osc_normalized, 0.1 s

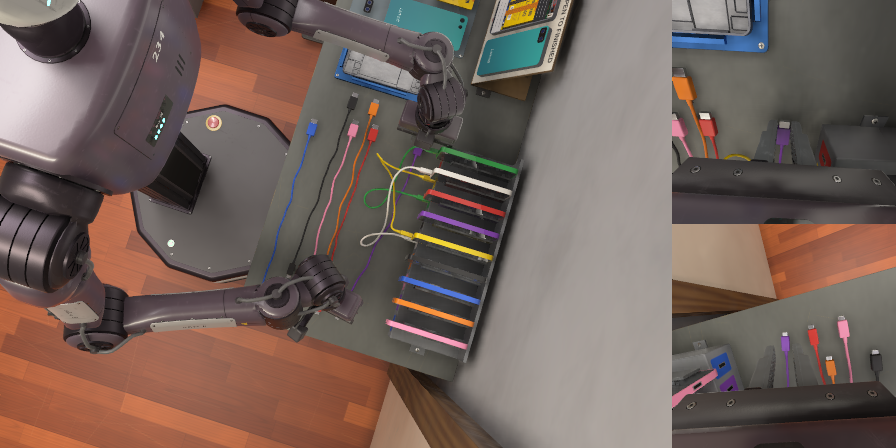R 432 -202 61, 19 -20 -96, -96 14 -22, 21. L 491 170 23, 0 -14 -99, 100 -2 0, 16. Base. Camera 429 -171 1334, -4 10 -99, 95 31 0

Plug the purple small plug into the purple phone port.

[0.000, 0.000, 0.000, 0.000, 0.000, 0.000, 0.63, -0.074, -0.004, 0.022, -0.008, -0.019, 0.000, 1.00, 0.000, 0.000, 0.000]
